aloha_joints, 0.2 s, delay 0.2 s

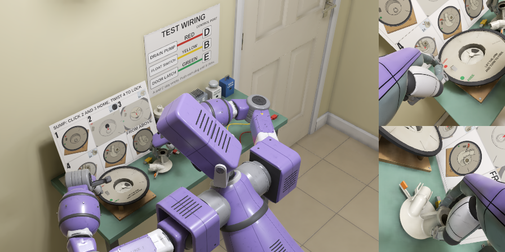R joints 125 46 -81 122 68 -70 27, 511 -69 52, 15 -14 -98, 67 74 0, 21, tips 15 27 124, 21 63 126, 4 64 125, -12 58 121. L joints 33 98 21 120 110 -68 12, 429 286 123, -14 -13 -98, -90 42 7, 0, tips 32 -78 94, 29 -110 121, 5 -40 64, -10 -37 58. Torso joints 293. Base. Camera -588 797 1337, 57 -52 -63, -68 -73 -1
[0.570, 1.715, 0.363, 2.099, 1.922, -1.181, 0.210, 0.00, 0.032, -0.078, 0.094, 0.029, -0.110, 0.121, 0.005, -0.040, 0.064, -0.010, -0.037, 0.058, 2.181, 0.811, -1.414, 2.131, 1.182, -1.217, 0.475, 0.22, 0.015, 0.027, 0.124, 0.021, 0.063, 0.126, 0.004, 0.064, 0.125, -0.012, 0.058, 0.121, 0.293, 0.000, 0.000, 0.000]

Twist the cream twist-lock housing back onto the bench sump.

[0.572, 1.715, 0.365, 2.099, 1.924, -1.183, 0.210, 0.00, 0.032, -0.078, 0.094, 0.029, -0.110, 0.121, 0.005, -0.040, 0.064, -0.010, -0.037, 0.059, 2.299, 0.783, -1.352, 2.081, 1.331, -1.299, 0.441, 0.06, 0.018, 0.049, 0.117, 0.020, 0.047, 0.120, 0.005, 0.056, 0.122, -0.012, 0.057, 0.121, 0.292, 0.000, 0.000, 0.000]
